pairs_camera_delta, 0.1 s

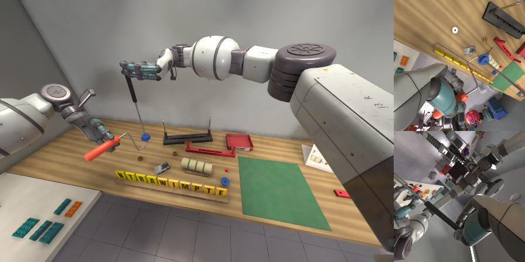R -234 -211 442, -93 13 -35, 34 67 -66, 8, tips 21 42 153, 29 71 154, 6 69 154. L -323 38 499, 85 38 -37, 5 -76 -65, 21, tips 22 -36 153, 30 -77 154, 7 -77 154. Base. Camera 1450, 0 -79 -62

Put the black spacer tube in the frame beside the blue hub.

R: position x=+0 y=+4 z=+3 grip=-8 thumb thumb_x=-1 thumb_y=+25 thumb_z=-9 index index_x=+1 index_y=-15 index_z=-5 middle middle_x=+1 middle_y=-13 middle_z=-7 | L: position x=+0 y=+0 z=+0 grip=-15 thumb thumb_x=+4 thumb_y=-31 thumb_z=-11 index index_x=-1 index_y=+21 index_z=-9 middle middle_x=-1 middle_y=+11 middle_z=-4 | base forward=+0 left=+0 turn_left=+0.0
